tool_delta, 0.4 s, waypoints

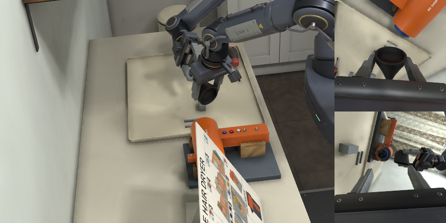R 4 918 1515, 21 14 -97, 38 -92 -5, 74. L 33 883 1323, -18 95 27, -85 -1 -52, 63. Base. Camera 1810, -5 58 81, 100 9 0

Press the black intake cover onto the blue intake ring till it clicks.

R522476443546489520504 L527521490484503452490 B500500500
